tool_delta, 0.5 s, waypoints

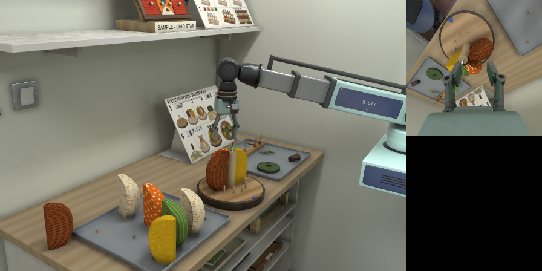R 86 430 1290, 0 100 0, -97 0 -25, 54. Base. Camera 661, 1 32 95, 100 -2 0

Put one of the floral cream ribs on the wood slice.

R648641522500500435500 B500500500
